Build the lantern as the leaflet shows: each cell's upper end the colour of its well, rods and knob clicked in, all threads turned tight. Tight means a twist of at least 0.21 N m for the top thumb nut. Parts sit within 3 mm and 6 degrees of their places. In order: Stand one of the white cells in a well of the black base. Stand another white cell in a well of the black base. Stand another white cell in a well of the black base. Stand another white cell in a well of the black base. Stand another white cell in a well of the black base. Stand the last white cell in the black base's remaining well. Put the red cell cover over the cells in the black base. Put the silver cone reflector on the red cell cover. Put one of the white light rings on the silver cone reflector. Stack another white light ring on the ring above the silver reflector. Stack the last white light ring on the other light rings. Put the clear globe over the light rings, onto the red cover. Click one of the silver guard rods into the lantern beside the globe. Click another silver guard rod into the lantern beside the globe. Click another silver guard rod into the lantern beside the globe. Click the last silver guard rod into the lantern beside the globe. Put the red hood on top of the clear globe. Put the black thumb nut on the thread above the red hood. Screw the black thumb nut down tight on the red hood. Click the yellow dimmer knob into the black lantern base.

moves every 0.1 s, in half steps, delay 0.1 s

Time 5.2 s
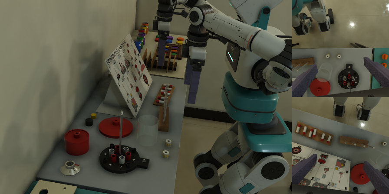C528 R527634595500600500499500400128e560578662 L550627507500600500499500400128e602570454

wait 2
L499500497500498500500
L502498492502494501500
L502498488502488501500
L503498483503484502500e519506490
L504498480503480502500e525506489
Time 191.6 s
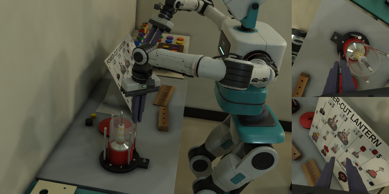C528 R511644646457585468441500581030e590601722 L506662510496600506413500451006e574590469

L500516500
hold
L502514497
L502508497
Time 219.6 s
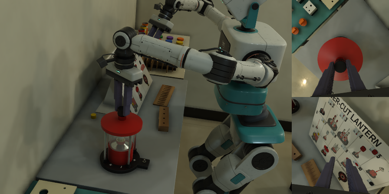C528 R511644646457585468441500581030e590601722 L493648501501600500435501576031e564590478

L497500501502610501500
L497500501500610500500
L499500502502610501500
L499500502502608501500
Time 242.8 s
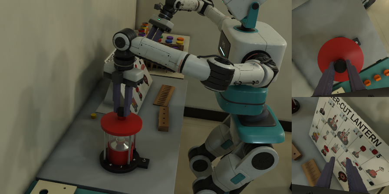C528 R511644646457585468441500581030e590601722 L493649501500600500586500449030e563595477

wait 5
L501508498
L501506498
L501502498501504498510
hold
hold
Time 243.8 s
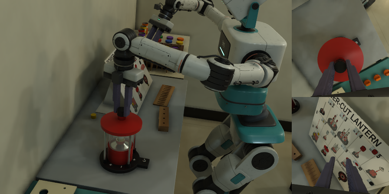C528 R511644646457585468441500581030e590601722 L493649501500600500586500449030e563595477

hold
L500494500
L500474500
L499454502
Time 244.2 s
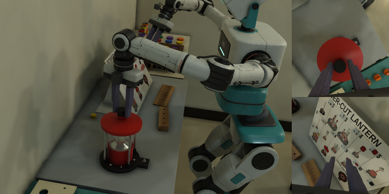C528 R511644646457585468441500581030e590601722 L493649501501600501585500448040e563595477

L497456510500492500500
L493470521501482498497
L486494538506466497500
L480514553509452496500
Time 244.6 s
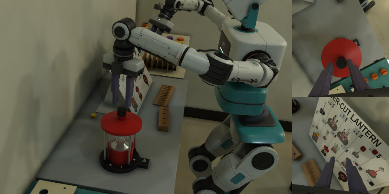C528 R511644646457585468441500581030e590601722 L492640503501600501589500454040e561591480

L476526560511444497500
L474530563513442501500
L470536570518444501500e490512510
L464542576524448502500
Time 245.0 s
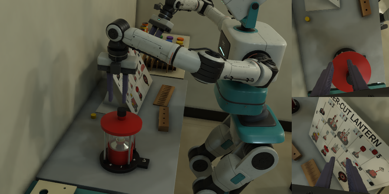C528 R511644646457585468441500581030e590601722 L487645516501600510600500492037e556593485

L461554579532460504500
L457564581540470511500
L455568578541480513500
L453568577539486512500
